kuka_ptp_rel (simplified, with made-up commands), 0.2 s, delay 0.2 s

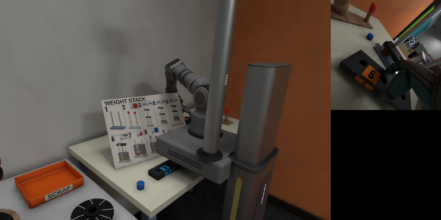R joints 11 66 -33 71 3 73 129, 390 -298 43, 0 1 -100, -96 -28 0, 48, tips 13 10 105, 18 69 105, 4 72 106. Torso joints 589. Base. Camera -386 759 515, 64 -71 -30, -73 -68 5

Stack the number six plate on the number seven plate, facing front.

PTP_REL {A1 -0.61, A2 -2.08, A3 -0.59, A4 1.01, A5 -1.16, A6 0.24, A7 -1.77}
GRIP(33.6)
